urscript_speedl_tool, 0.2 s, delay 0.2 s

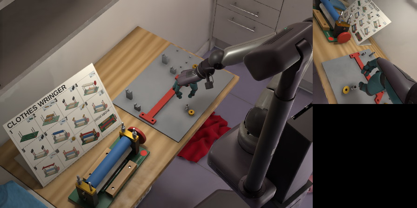R 121 1412 1179, 0 100 0, -99 0 12, 24, tips 15 28 124, 24 67 125, 6 67 125, -10 40 66, -21 39 60. Base. Camera 1534, 0 78 63, 100 0 0

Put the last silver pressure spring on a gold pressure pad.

speedl(in_tool([-0.003, -0.003, 0.059, 0.00, 0.00, 0.00]), a=5)
rq_move(191)
set_thumb([0.000, 0.000, 0.000])
set_index([0.000, 0.000, 0.000])
set_middle([0.000, 0.000, 0.000])
set_ring([0.000, 0.000, 0.000])
set_little([0.000, 0.000, 0.000])
set_base([0.000, 0.000, 0.00])
